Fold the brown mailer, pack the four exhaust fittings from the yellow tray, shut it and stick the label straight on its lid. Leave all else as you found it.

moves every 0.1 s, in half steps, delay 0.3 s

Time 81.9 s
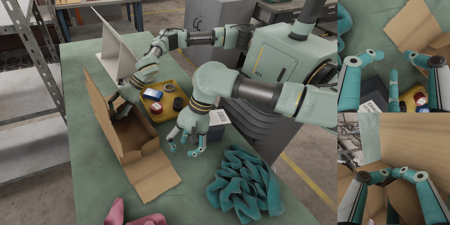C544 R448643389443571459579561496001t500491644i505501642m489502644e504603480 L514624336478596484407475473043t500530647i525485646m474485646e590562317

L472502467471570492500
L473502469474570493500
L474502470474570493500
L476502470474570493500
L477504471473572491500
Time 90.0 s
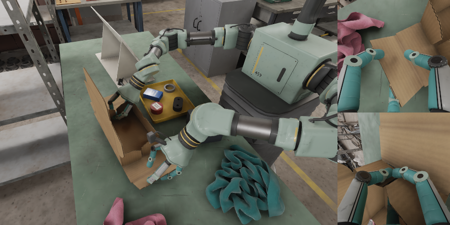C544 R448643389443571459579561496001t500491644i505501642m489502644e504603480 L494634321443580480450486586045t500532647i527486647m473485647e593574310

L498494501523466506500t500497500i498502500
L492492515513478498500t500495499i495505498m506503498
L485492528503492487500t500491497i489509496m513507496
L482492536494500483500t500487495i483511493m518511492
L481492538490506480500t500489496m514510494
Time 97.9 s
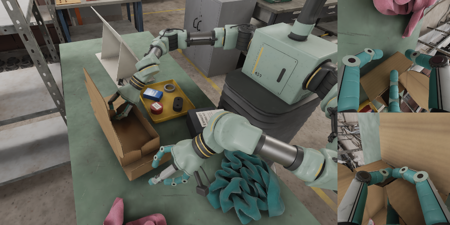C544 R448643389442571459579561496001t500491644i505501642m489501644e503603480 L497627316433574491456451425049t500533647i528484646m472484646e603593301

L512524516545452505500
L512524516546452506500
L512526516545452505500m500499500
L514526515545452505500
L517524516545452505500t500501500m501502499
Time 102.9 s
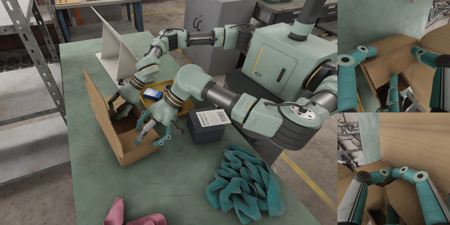C544 R448643389442571459579561496001t500491644i505501642m489501644e503603480 L483627349444578473464448422075t500545647i539478647m459476647e575583325

L503540501490486485500t500497500i498501500m502501500
L505542502488488486500m504502500
L506534499492492488500t500495500i496502500m509505500
L505528497494496492500t500496499i494503499m506503499
L506522495t500489498i486508497m514507498
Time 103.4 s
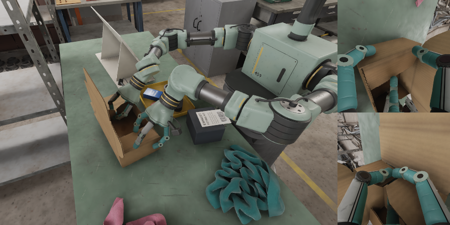C544 R449643389442571459579561496001t500491644i505501642m489501644e503603480 L483632349451581466468448421079t500545647i540477647m455475647e571583331

L506520495t500483496i478512493m523511495
L504516496498500496500t500478494i473515490m530515491
L504514498i479511491m524512492
L503510501t500479494i477511491m523512491
L502508504t500487497i486505496m512506496
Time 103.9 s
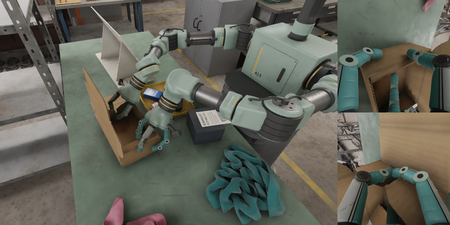C544 R449643389442571459579562496001t500491644i505501642m489501644e503603480 L484636348455581463468447422051t500534645i527486644m468483645e570585332

L500508504501502502500t500492499i492501500m505501500
L500506504t500500501i500496503m497497503
L500508504502502504500t500501501i502495503m496496503
L499510503t500503502i505494504m495496503
L500510500502502504500t500506503i505492505m495496504
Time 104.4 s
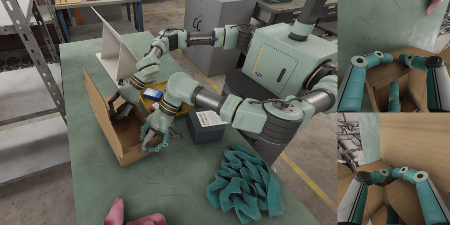C544 R449643389442571459579562496001t500491644i505501642m489501645e503603480 L485638347456582463468447422019t500520643i514497640m484492641e570586332

L500508500t500501501i499496502m501500501e503502496
L502506499504502503500t500494498i490502497m510505497e505500493
L503504496504502504500t500485494i481509490m520510491e506500490
L503504496504502504500t500480491i475512485m525514486
L503502496503504505500i477511486m522512487
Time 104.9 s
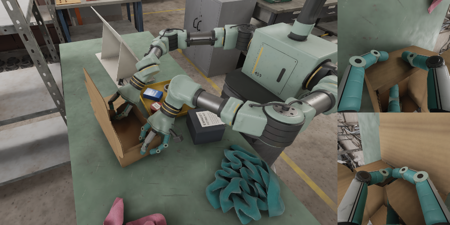C544 R449643389442571459579561496001t500491644i505501642m489501644e503603480 L485640347454581464468447422032t500526646i519491645m477488645e571587330

L502500499503504505500t500486494i480508489m517509490
L502498499504504507500t500487494i484503492m518510489
L502498499m520510488
Lt500487494i484502492m520511487
Lt500489495i485501493m519511489
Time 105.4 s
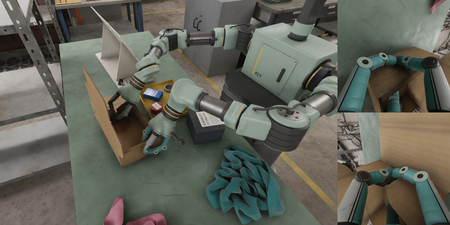C544 R449643389442571459579562496001t500491644i505501642m489501644e503603480 L485641346450580467469448421006t500513642i507502640m488494642e573588327

L500500500t500490495i487500494m516510490
Lt500488494i484501492m521512486
Lt500487493i483501491m522513485
Lt500486492i482502490m523514484
Li481501490
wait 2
R501518497i489496494m515495491 Lt499488494i483499492m520512487
R502512499t500504497i495499497m510498495 Lt499491496i487496495m516510490
R500508500t500496501i505505502m500504500 Lt499493497i489494497m514509492
R501502502t500492502i510508504m495506502 Lt499494497i491493498m512508493
R501494502t500488502i512509504m492509502 Lt499495498i492492499m511508494
R502480504t500489502m492508502 Lt499496498i493492499m510507494
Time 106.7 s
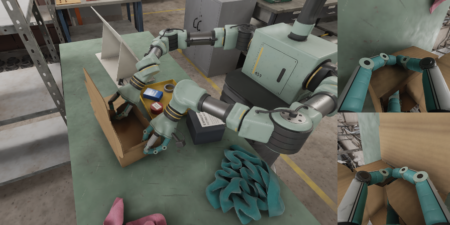C544 R449643389442571460579561496002t500490644i505501643m489501645e503603480 L486641346449580468469448420005t500512643i506501641m488494643e574588326

R503448505t500495501i507504502m496505501 L500502500502500499500t499497499i494492500
R506414508i505503501m499501500 L502502499t499498499i495491500m509507495
R509390509t500502500i502501501 Lt499498499m509506495
R514388502498498501500t500505500i496498500m504497500 Lt499498499i496491501
R527412464490488494500t500506500m505497500 Lt499498499
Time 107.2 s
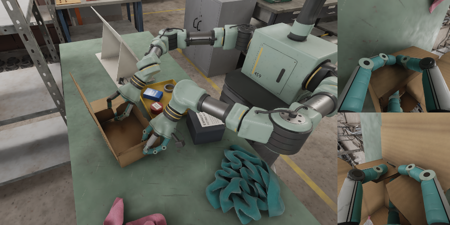C544 R449641390441570460578563495027t500477647i517510646m481511647e503602481 L485641346449580468469448420006t500512644i507500642m487494643e574588326

R542442423481476485500t500506500i494497500 Lt499498499
R554468388474466479500t500506500i495497500m505497500e497512444 Lt499498499i496492501
R559478375471462477500t500506500i495497500m505497500 L502502499500500500500t499498499
R561480371468460476500i495497500m505497500 Lt499498499i497492501
R562480373468462476500t500504498i495497497m505498497 Lt499498499
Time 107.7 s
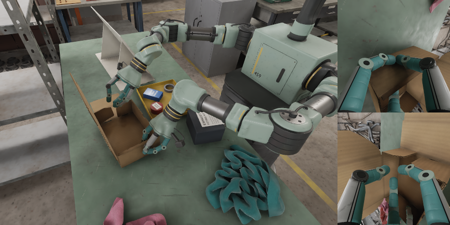C544 R452622386445569454579561496018t500484647i515509647m485508647e503593480 L485641346449580468469449420007t500513644i507499642m487494644e574588326

R560484374468462476500t500501499i498499499m502499499 Lt499499499
R558488373471466478500m501500500 Lt499499499i496492500
R555506372477474485500 Lt499498499m510507494
R547520379484482490500 Lt499498499
R533530412 Lt499498500
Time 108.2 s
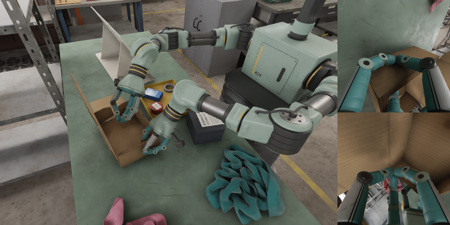C544 R465618359472564428588547508003t500491646i508505645m492505645e504598466 L485641346449580469469448420007t500513644i507499643m487494644e574588326

R517526454 Lt499498499m509506495
R507516488 Lt499499499
R503506501 Lt499499499
Lt499499500
Lt499499499m510507494
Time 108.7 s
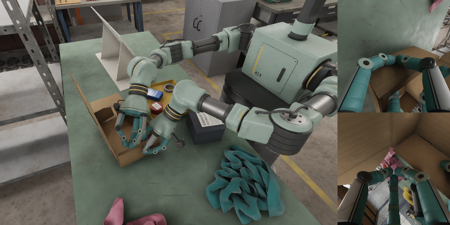C544 R473622337487557419590541515004t500490646i508505646m491505647e507604449 L485641346448580469469449420007t500513644i507499642m487494644e574588326

Lt499498499
Lt499499500m510506495
Lt499499500m509506495
Lt499499500
Lt499499499m510506494
R504498503 Lt499499499
Lt499499499
Lt499499500m510506495
Lt499499500
Lt499499500
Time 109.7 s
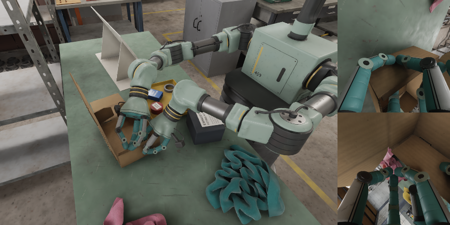C544 R473623338487557419590541515004t500490646i508505646m491505647e507604449 L485641346449580469469448420007t500513643i507499642m487494643e574588326

Lt499499499m510507494
R500504500 Lt499499500
R498514501 Lt499499500
R497526499 Lt499499500
R496532500 Lt499499499m510506494
R495534498 Lt499499499
R494540496i505502503 Lt499499500m511507494
R496540496i508503505 Lt500497499i495500498m508503497
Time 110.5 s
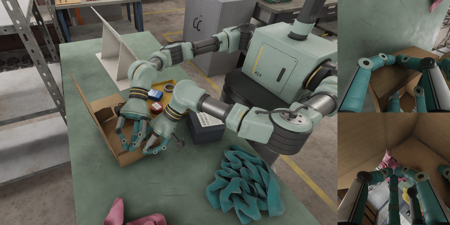C544 R473625338487557419590541515003t500490646i507504646m491505647e508606449 L485641346449580469469448420007t500513644i507499642m487494643e574588326

Rt500501500i512505507
Ri516508509 L501502502
Ri520510510
Rt500503499i523511511
Rt500504499i525512512
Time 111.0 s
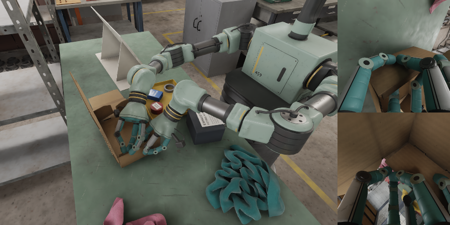C544 R472629338487556418590542514004t500487647i497499640m488507648e508608449 L485641346449580468469448420008t500514644i507500642m487494644e574588326

Rt500503499i528514513
Ri530515513
Rt500502499i533516514 Li496499498
Ri536518514 Lt500499499i500497500m504501498
Ri538519514 Lt500504501i507493503m499498501
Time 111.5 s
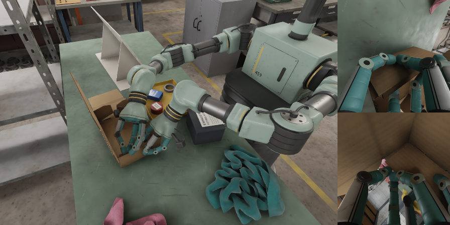C544 R472629338487556418590542514003t500488647i497499640m489508648e508608449 L485641346449580468469448420008t500514644i507501642m487494644e574588326

Ri540520514 Lt500508502i511490504m495495502
Ri542521514 Lt500508503i511490504m494495503
Ri544522513 Lt500507502i508492502m495496502
R502524499i546524513 Li503496501
R500530500i547524513 Lm499500500
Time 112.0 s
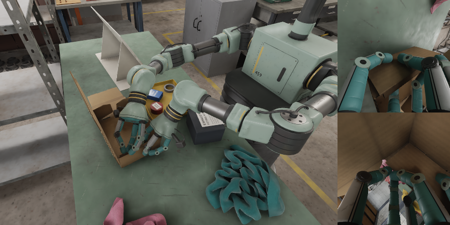C544 R472628338487556418590542514002t500488648i499500641m489507648e508608449 L486641346449580468469449420019t500519645i514494645m484491645e574588326

R499538503i548525512
R497544504i548525512 Lt500499500
R496550504 Lt500498500i500501500
R496550504
hold
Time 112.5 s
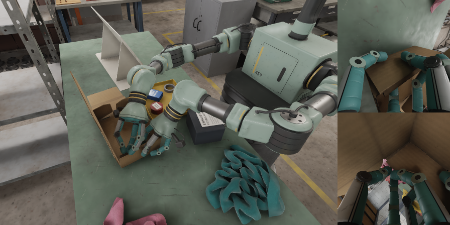C544 R471628338487555418590542514001t500488647i500500642m490507648e508609449 L485641346449580468469448420030t500524647i519488646m481489646e574588326

hold
hold
hold
hold
hold
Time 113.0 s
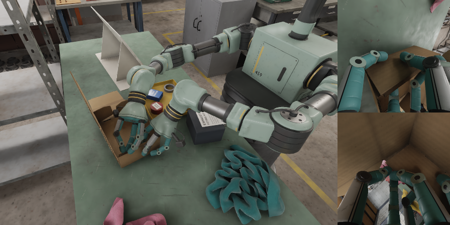C544 R471629339487555417589543514002t500487648i499499641m489507648e508610449 L485641346449580468469448420028t500522647i519489646m481489646e574588326

L498502496
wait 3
R504524496
R507504496
R509486496
R511468499t500499499i551527510m498500499
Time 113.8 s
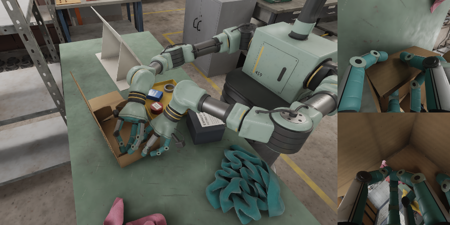C544 R471629339487555417589543514002t500487648i499499641m489507648e508610449 L485641346449580468469448420028t500522647i519489646m481489646e574588326

R515448522
R518436545t500497500
R512446547i529519503
R509462531i496501500
Ri471486496
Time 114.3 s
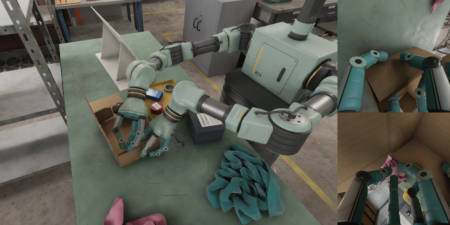C544 R472622339487557419590541514022t500487647i528512651m489506647e506604452 L485642346449580469469449420028t500522647i519489646m481489646e574588326

Ri467483495
Ri476487494
L502498499
R501488511508496507500t500491500i502502498m492505500 Lt500494500i496502500m504502500
R498474528521490521500t500483500i512508499m485509500
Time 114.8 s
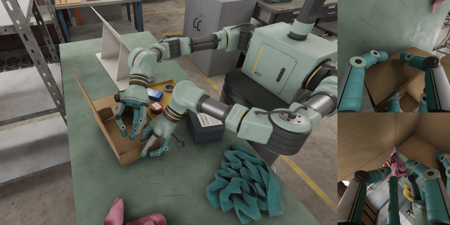C544 R473617345487557419590541515018t500486647i520511650m488507647e505601456 L485641346449580468469449420028t500522647i519489646m481489646e574588326

R495460545537484533500 Lt500494500i496502500m504502500
R493454557545482540500i509505500 Lt500494500i496502500m505502500
R487462569550488538500 L508498489500502500500t500494500i496502500m505502500
R480476586547500528500m499501500 L517498467500504500500t500494500i496502500m502501500
R474494600544516516500 L525498447500506500500t500494499i496502500m500500499
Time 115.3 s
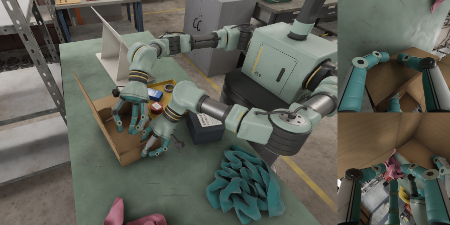C544 R472614348485563424585547522038t500472647i523514646m477513647e505595457 L485642346449580468469449420020t500516647i516491646m483491647e574588326

R468508607537528506500 L530498434500508500500t500493499i496502500
R463518610531536500500 L531498431500510500500t500494499i496502500
R459526612530540497500 L531498431500510500500t500500499i495503500
R457534611525538497500 L531498431500510500500t500501500i495503500
R454544605521534498500 L532498433500510500500i495503500m501501500
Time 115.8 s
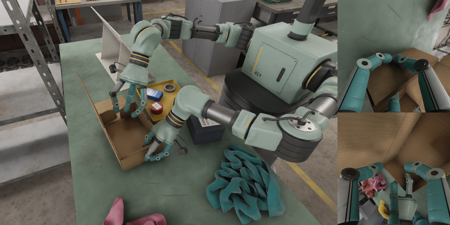C544 R467611366472580447577552537046t500469647i527515647m473516647e505580462 L488641339448580470467448421011t500509647i511494647m484491647e579588320

R450558598517528503500 L532498433500508500500t500495498i494503496m507504497
R450570589513524503500 L532498433500508500500t500488494i488507491m514508493
R456588573510518502500 L525502443501508502500t500488494i487507490m515508492
R463602552 L518512464t500487493i485509489m516510491
R477592529 L510516484t500485491i482510487m519511489
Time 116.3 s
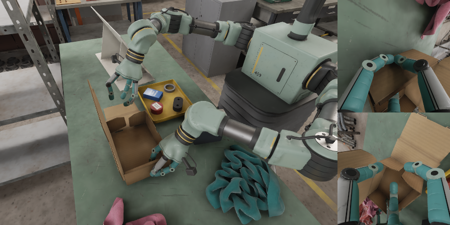C544 R457619389462588470586545525046t500469647i527515647m473516647e505577472 L493642325446580474461449424007t500508647i507497648m483491647e589590310

R487562515501502502500 Lt500483490i480512485m521512487
Lt500481488i478513482m524512485
R501506502501500502500 Lt500479486i476514479m527514482
Lt500478485i475514478m528514481
hold
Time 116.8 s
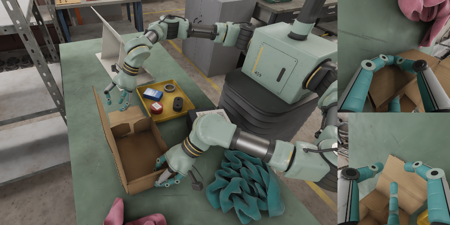C544 R450637399459588477587545520046t500469647i527515647m473516647e503587477 L496642318444579476459448425003t500506646i505497646m485493646e595592305

hold
hold
R501496497
R503496496
hold
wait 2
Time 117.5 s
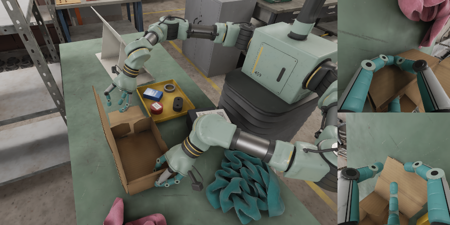C544 R450638400459588477587546520046t500469647i527515647m473516647e503587477 L496642318444579476459448425003t500505646i505497645m485493645e595592305

R493498495500498500500 L502510499501494497500
R488498493 L501510497501490497500
R488498493 L499510498499486498500
R494498496500498500500 L499510498499486498500t500479486m527514482
L499510498499488498500
hold
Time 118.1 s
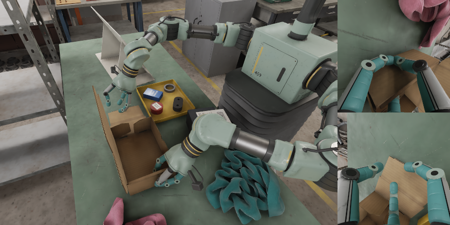C544 R449638399459588477587546520046t500469647i527515647m473516647e503587476 L496642318444579475460448424003t500505646i505497645m485492645e594592306

hold
Lm526515482
hold
hold
hold
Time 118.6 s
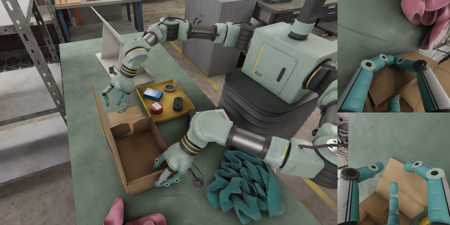C544 R448638398459588477586546521046t500469647i527515647m473516647e503588475 L496642318446579472465448422003t500505646i505497645m486492645e593592307

L500504496
L498498496
hold
L496498497499496498500
L497498499500494500500
L497498499500494500500
L498504501
L500510500
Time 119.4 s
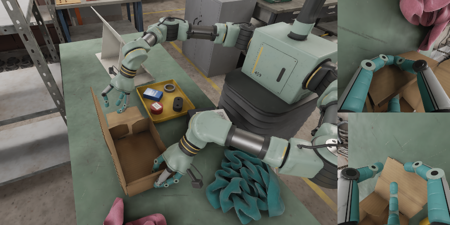C544 R448638398459588477586545521046t500469647i527515647m473516647e503588476 L495642317447580471465448422003t500505646i506497645m486492645e592591308

L501516502
R502498499 L503520501
hold
L502520499
hold
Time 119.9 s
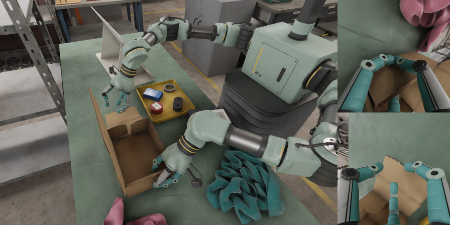C544 R448638398459588477586546521046t500469647i527515647m473516647e503588476 L495642317447579470467448421003t500505646i506497645m486492645e591591308

Li475513479
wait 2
R515498504
R527502509
R526520507505506502500
R518540500509510505500
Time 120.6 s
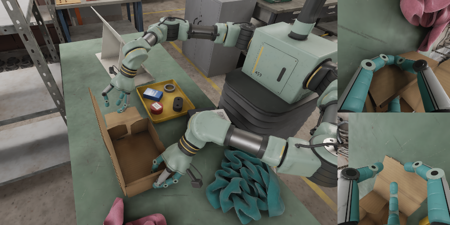C544 R448638398459588477586546521046t500469647i527515647m473516647e503588475 L495643317446579470467448421002t500506646i506498645m486493645e591592308

R513542485509510505500
R514528473503506501500
R512508474491502495500
R508498485479502488500
R504492494468500485500
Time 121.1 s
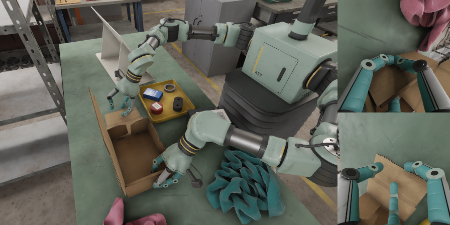C544 R452643398456588482586547519046t500469647i527515646m473515647e503589474 L495643317446579470467448421002t500506646i506498645m486493645e591592308

R501484497462500481500
R500478500462498483500
R502470499466498486500i493502500
R503460496i491502499
R506452490487500495500i489501498
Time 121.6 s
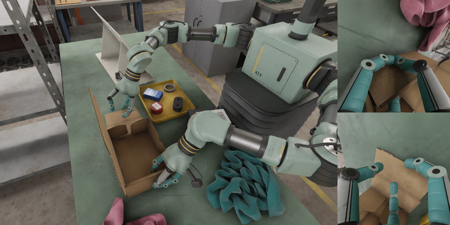C544 R453642396463587468590542511049t500469647i534513647m473515647e503593478 L495643317446579470467448421002t500506646i506498645m486493645e591592308

R511450481i487502498
R515452472i485502498 L502518499
R518458464i484502497
R516466465i483503497
R504484494503498501500i482504497
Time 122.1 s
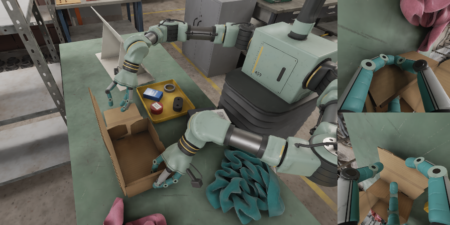C544 R453633395467584457592539506050t500469647i535512648m473515647e503592483 L495643317447579470467448421002t500506646i506498645m486493644e591592308

R485508532508500503500i494503499
R475536557511500504500i505501501
R477556552509500505500i508500502
R486550531
R494528514
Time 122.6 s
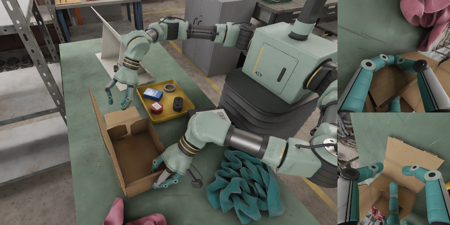C544 R453632396467585460592539508042t500469647i520516645m473515647e503590482 L495643317446579470467448421003t500506646i506498645m486493645e591592308

hold
hold
hold
hold
hold
R500500500
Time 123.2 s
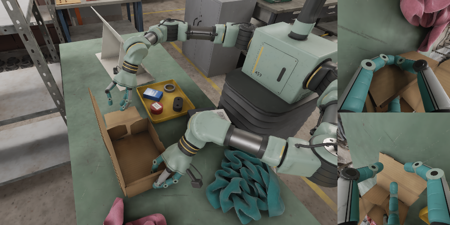C544 R451638401466586462591540509046t500469647i526516647m473516647e504593485 L495643317446579470467448421002t500506646i506498645m486493644e591592308

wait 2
R492516488514506502500
R488530479528512506500
R490536471537512511500
R497530477536508514500
R506518477524502513500
R510512479512500505500
R511506481492500497500i502502501
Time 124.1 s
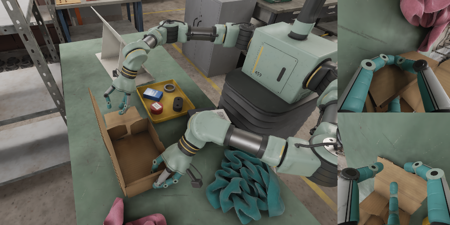C544 R449643398461589476590542510045t500469647i526515646m473516647e503591474 L495643317447579470467448421002t500506646i506498645m486493644e591592308

R506502486476500487500i501504501
R504496494464500482500
R502490499458500478500i499505501
R499482503457500481500i495508501
R499476503461500484500i493508501
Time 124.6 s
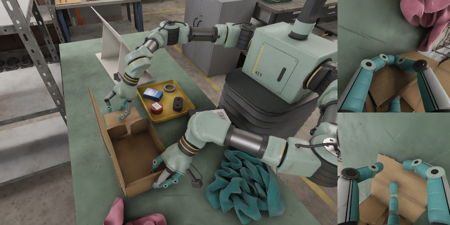C544 R450643395460589477590543510047t500469647i531511646m474515646e503592473 L495643317446579470467448421003t500506646i506498645m486493645e591592308

R501478502471498487500i491509501
Ri489508500
Ri489505499
Ri487505498
R507496492497500499500i486505497
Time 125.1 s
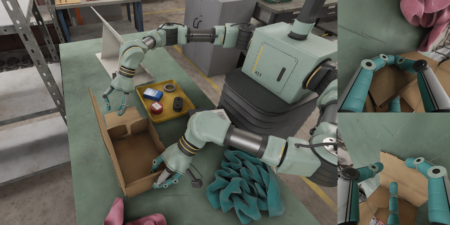C544 R449640396470585457594534501050t500469647i535513648m473515647e503597481 L495643317447579470467448421003t500506646i506498645m486493644e592592308

Ri485505497
Ri484505497
Ri484505497
R508492489495500498500i483506496
R510482488490500494500i482506496
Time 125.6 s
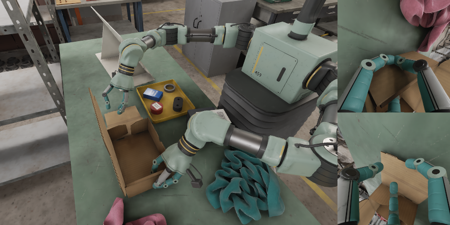C544 R449640396471584455594533500049t500469647i533514648m473515647e503597482 L495643317447579470467448421003t500506646i506499645m486493644e591592308

R513470485486500494500i481506496
R514462479488500493500i481507496
R518458473488500495500i481507496
R521456465i481508496
R523462457497500499500i482510497
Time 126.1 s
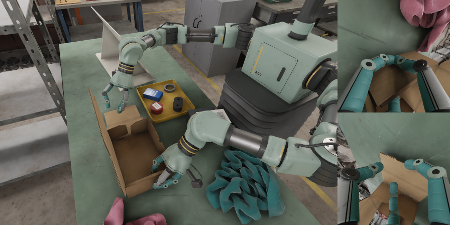C544 R449638397472584453595532499048t500469647i531513647m473515647e503597483 L495643317447579469468448421003t500506646i506499645m486493644e592592308

R525470452505498502500i485512498
R524480450512500505500i493512501
R523486455517500507500i500513503
R518490464515500508500i506513505
R513494478i510512505
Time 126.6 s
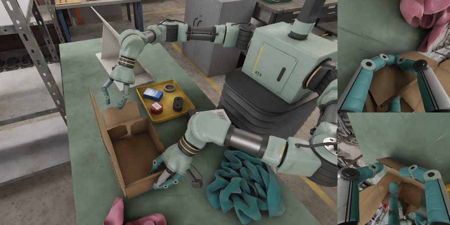C544 R452629391472583451595531498037t500469647i512513641m473515647e503593480 L495643317447579469468447421003t500507646i506499645m486494644e592592308

Ri513510505
Ri516509505
Ri517508505
Ri517508505
Ri517509505
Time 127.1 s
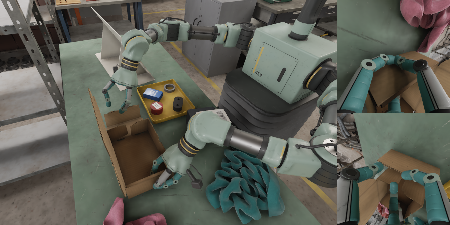C544 R455626385469585458594535501041t500469647i512521643m473515647e503587472 L495643317447579470468448421003t500507646i506499645m486494644e591592308

Ri517509505
Ri517509504
Ri517508504
Ri517507504
Ri515507503
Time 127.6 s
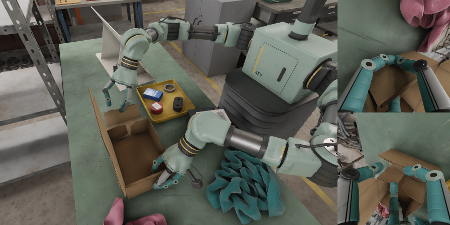C544 R455625385469585458594535501044t500469647i521518645m473515647e503587472 L495643317447579470468448421003t500507646i506499645m486494644e591592308

Ri501499500
Ri491493498
R502496508498506501500t500498500m498501500
R498490528496522500500i494496498
R498486550488542499500t500497500i498499499m497501500
